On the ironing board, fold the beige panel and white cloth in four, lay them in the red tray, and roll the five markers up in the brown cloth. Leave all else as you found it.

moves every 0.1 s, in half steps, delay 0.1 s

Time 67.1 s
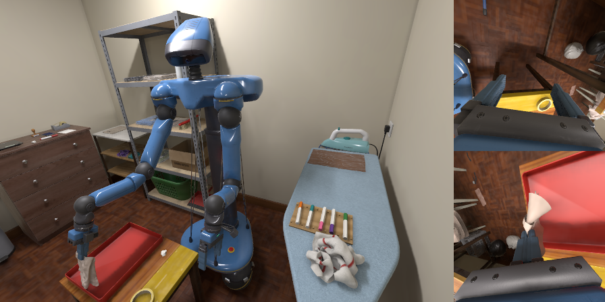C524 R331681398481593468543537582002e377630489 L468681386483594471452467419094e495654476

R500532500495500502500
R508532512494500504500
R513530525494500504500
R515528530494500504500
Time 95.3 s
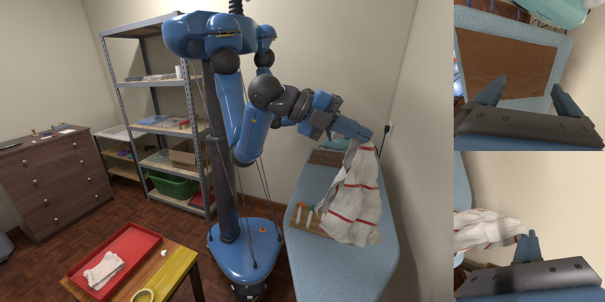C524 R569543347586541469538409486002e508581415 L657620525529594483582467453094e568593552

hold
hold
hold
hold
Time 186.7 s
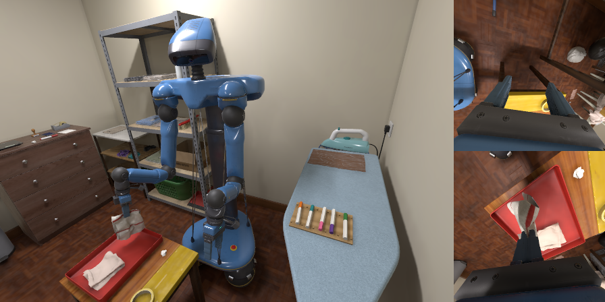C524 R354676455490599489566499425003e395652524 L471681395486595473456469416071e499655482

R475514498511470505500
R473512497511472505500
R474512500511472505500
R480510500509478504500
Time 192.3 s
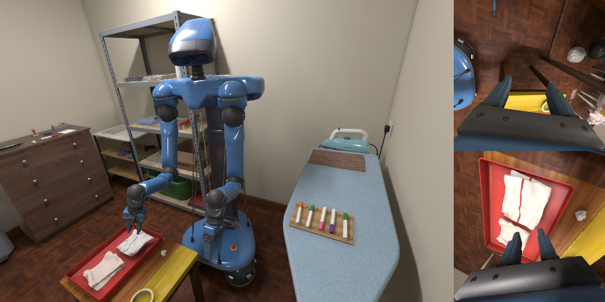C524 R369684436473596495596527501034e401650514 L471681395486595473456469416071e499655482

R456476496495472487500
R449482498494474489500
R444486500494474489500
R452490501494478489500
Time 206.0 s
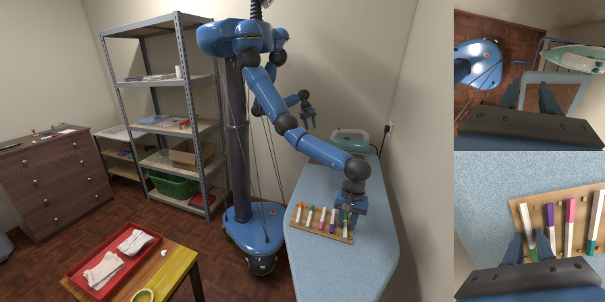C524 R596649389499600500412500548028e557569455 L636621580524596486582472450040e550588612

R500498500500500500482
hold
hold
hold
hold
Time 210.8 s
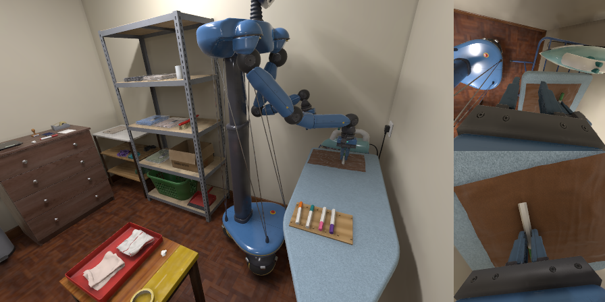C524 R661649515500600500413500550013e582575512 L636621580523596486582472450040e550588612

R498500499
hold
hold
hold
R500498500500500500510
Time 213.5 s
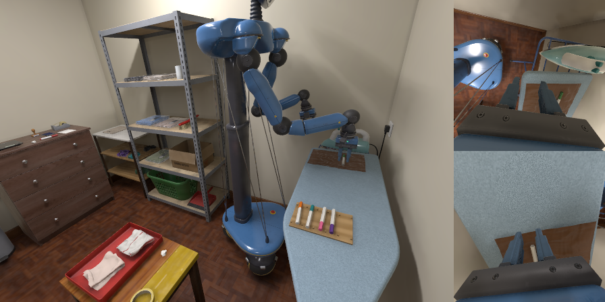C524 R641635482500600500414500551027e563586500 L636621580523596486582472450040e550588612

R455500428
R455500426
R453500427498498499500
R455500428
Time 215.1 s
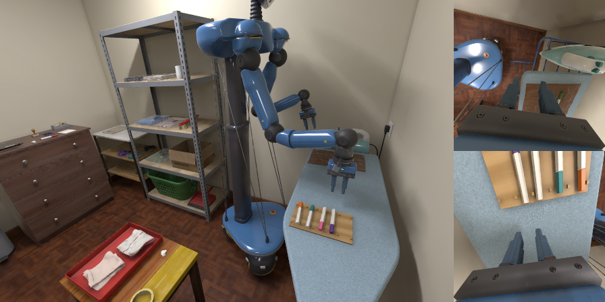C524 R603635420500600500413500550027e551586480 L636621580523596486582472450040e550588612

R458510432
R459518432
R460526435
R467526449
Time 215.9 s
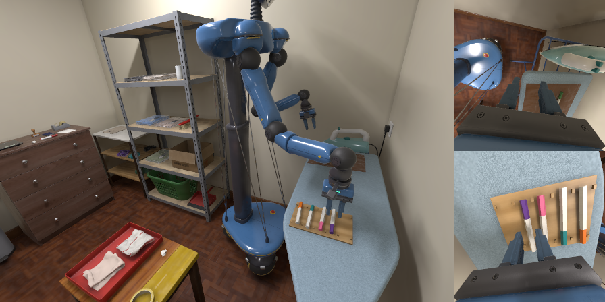C524 R588641396500600500413500550027e550580466 L636621580524596486582472450040e550588612

hold
R499506497
R497516497
R499526497
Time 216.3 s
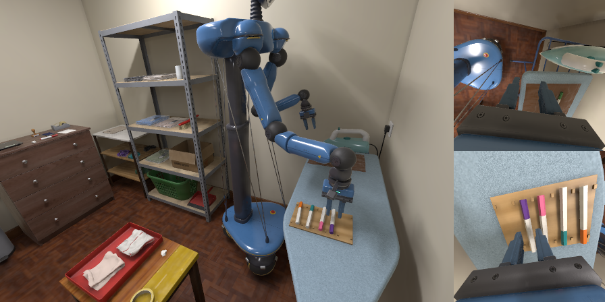C524 R588642396500600500413500550027e550580466 L636621580523596486582472450040e550588612

R501530498
R501524498
R500516500
R500508500
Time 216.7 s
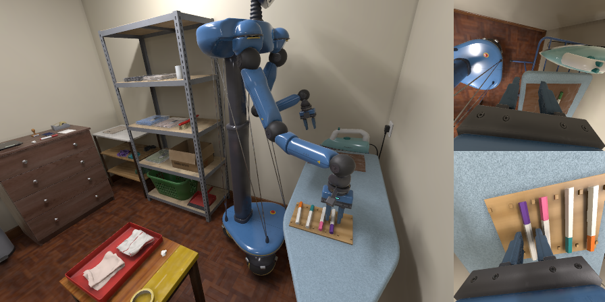C524 R588648396500600500413500550027e550579465 L636621580523596486582472450040e550588612

hold
hold
R498500499500500500483
hold
hold
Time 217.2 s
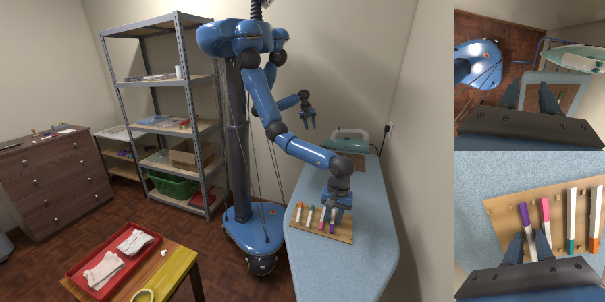C524 R588649395500600500413500550027e550579465 L636621580523596486582472450040e550588612

hold
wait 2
R500498500500500500495
hold
hold
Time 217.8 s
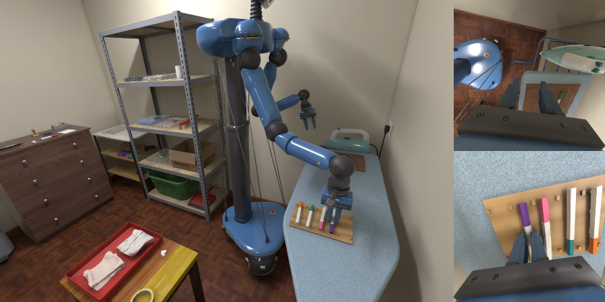C524 R588649395500600500413500550013e550579465 L636621580523596486582472450040e550588612

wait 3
R501480503
R505458509
R512450523
R521454542502500501500
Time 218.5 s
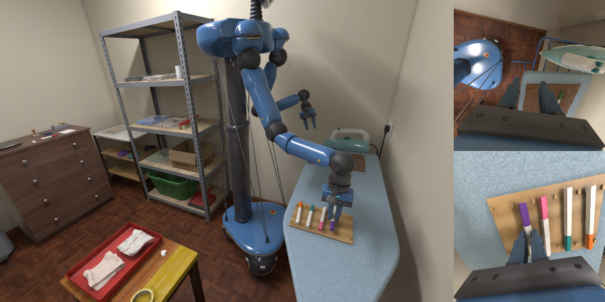C524 R589643397500600499413501550013e550581468 L636621580523596486582473450040e550588612

R532462562
R539472576
R540486578
R540496574
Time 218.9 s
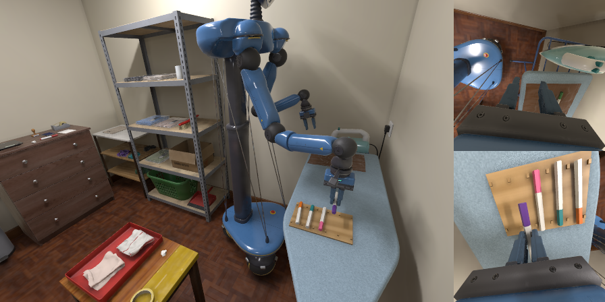C524 R596636411500600500413500550013e550585477 L636621580523596486582473450040e550588612

R538500573502500501500
R538500573
R538500573
R538500573
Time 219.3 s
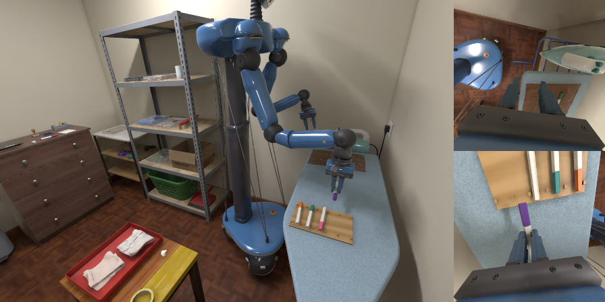C524 R604635425499600500413499550013e550587483 L636621580523596486582473450040e550588612

R538500573
R538500573
R540498574
R539500576
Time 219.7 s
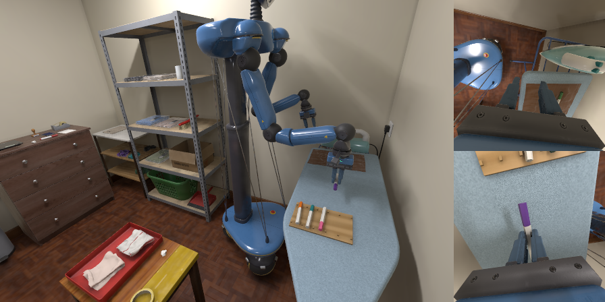C524 R613635443499600500413499550013e551589492 L636621580523596486582472450040e550588612

R539500576
R540500574
R540500574
R540500574
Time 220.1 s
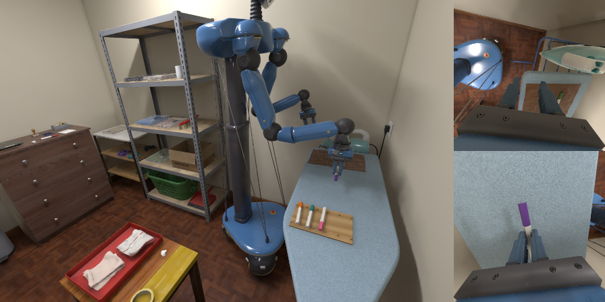C524 R621635458499600500413499550013e552590495 L636621580523596486582473450040e550588612

R540498574
R540498574
R540500574
R540500574
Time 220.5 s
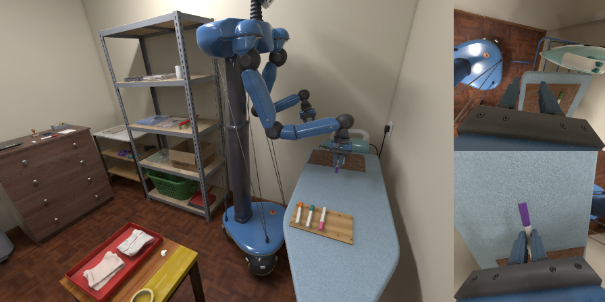C524 R631635476499600500413499550013e556589501 L636621580523596486582473450040e550588612

R538500573
R538498573
R538500573
R539500571
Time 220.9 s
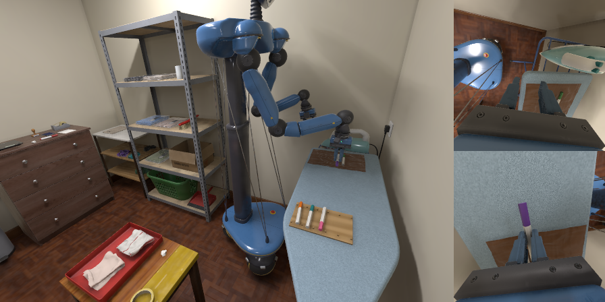C524 R639635493499600500413499550013e562587505 L636621580524596486582472450040e550588612

R537504570
R537508570
R536520568
R535528565
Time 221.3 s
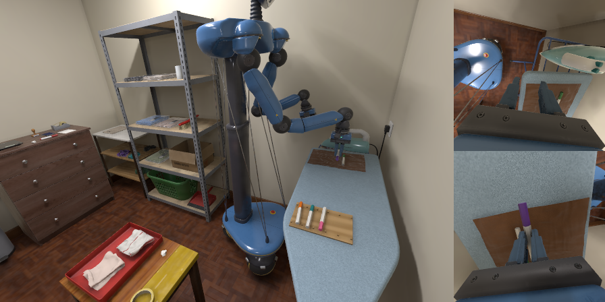C524 R647637507499600500413499550013e567585509 L636621580524596486582472450040e550588612

R528526551
R520518535
R510510517
hold
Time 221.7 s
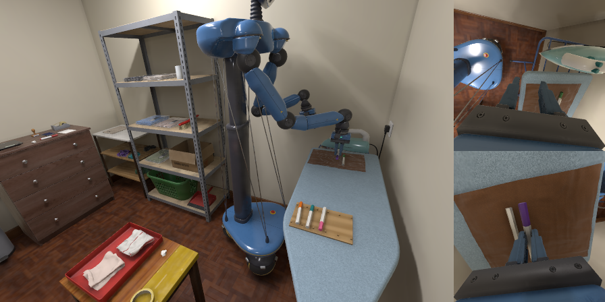C524 R653642519499600500413499550013e574581513 L636621580523596486582472450040e550588612

R498498499
hold
R500500500
R500506500
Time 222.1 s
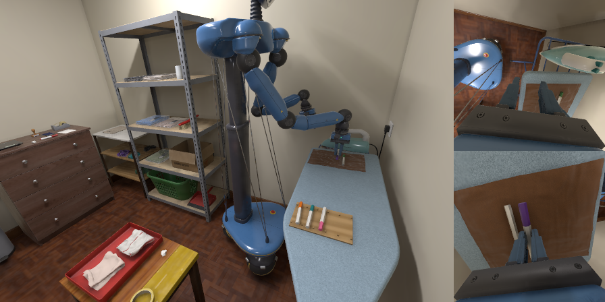C524 R653642519500600501413499550013e574581513 L636621580524596486582472450040e550588612

R500514500
R501524498498502499500
R503528499
R502522501
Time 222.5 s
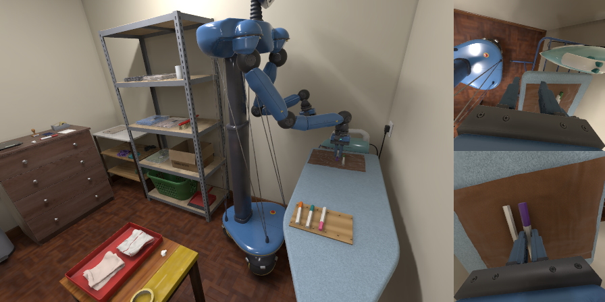C524 R653646519500600500414500550013e574581513 L636621580523596486582472450040e550588612

R502514501
R500508500
hold
hold
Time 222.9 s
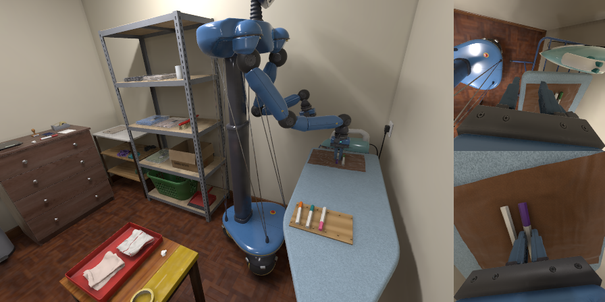C524 R654649519500600500414500551013e575580513 L636621580523596486582472450040e550588612

hold
R500500500500500500510
R500500500500500500508
hold
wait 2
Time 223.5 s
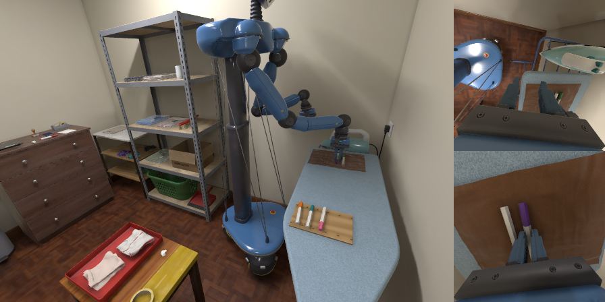C524 R654649519500600500414500551021e575580513 L636621580523596486582472450040e550588612

hold
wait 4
R500476500500500500495
R498452499
R494446493
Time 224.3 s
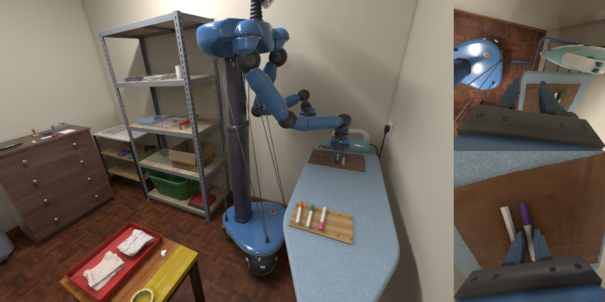C524 R654647519500600500414500551021e574581513 L636621580523596486582473450040e550588612

R486452481500500500510
R472462453500500500509
R459474428500500500511
R452484419
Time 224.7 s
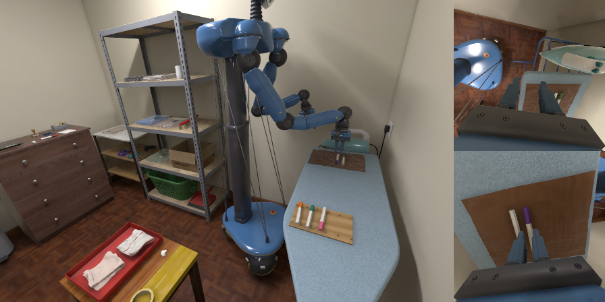C524 R649636511501600500414501550016e568584510 L636621580523596486582472450040e550588612

R450492420
R453498423
R455500428
R456500429
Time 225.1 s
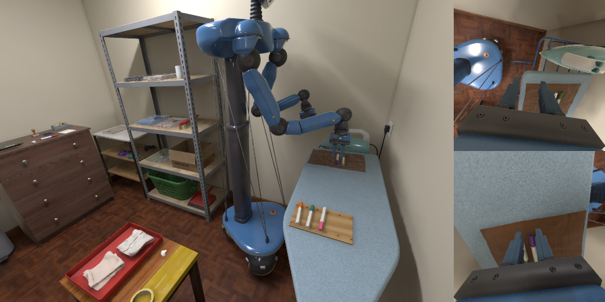C524 R640635496501600500414500550027e561588505 L636621580523596486582472450040e550588612

R456500429
R455500428
R453500427
R455500428
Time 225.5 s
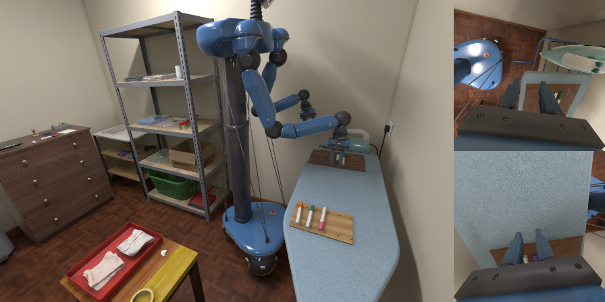C524 R630635480501600500414500550027e554590502 L636621580523596486582472450040e550588612

R455500428
R455500428
R455498428
R453500427
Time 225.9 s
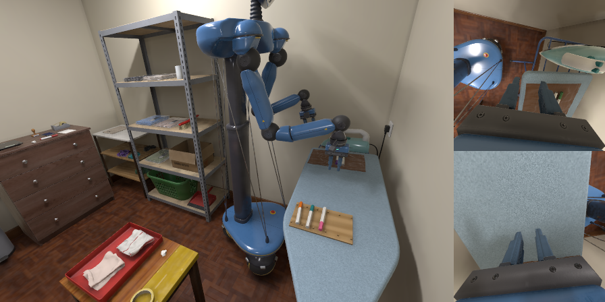C524 R619635462501600500414500550027e548591497 L636621580523596486582472450040e550588612

R455500428
R455500426
R455500426
R455500428
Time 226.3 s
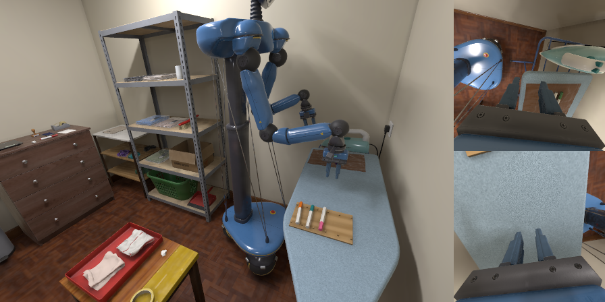C524 R609635446501600500414500550027e546591493 L636621580523596486582472450040e550588612

R455498428
R456498429
R456500429
R456500429
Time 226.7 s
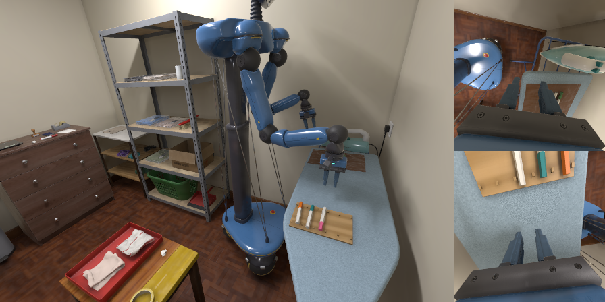C524 R599635430501600500414500550027e546590487 L636621580523596486582472450040e550588612

R456500429
R456504431
R458508432
R458518432
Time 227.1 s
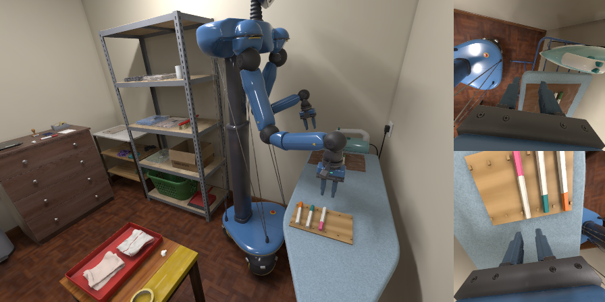C524 R589636414500600500414500550027e545587479 L636621580523596486582472450040e550588612

R460526435
R468526447
R478518465
R490508483
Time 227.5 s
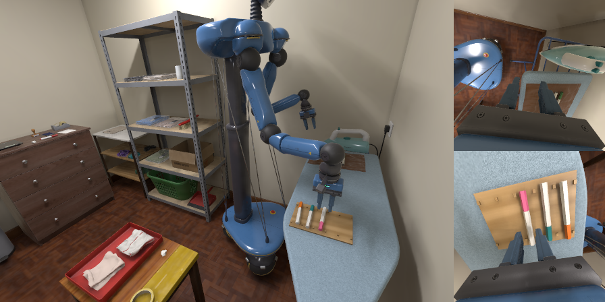C524 R582640402500600500414500550027e545585473 L636621580523596486582472450040e550588612

hold
hold
hold
hold
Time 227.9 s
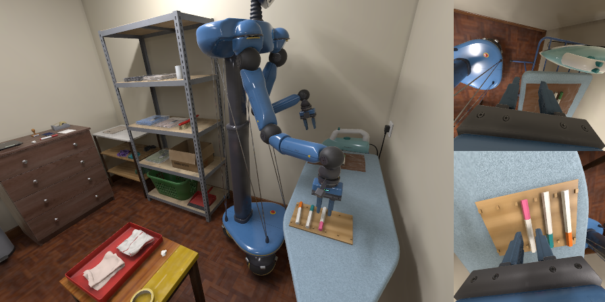C524 R581641400500600500414500550027e545584472 L636621580523596486582472450040e550588612

R498508499
R496516498
R496524498
R498530499
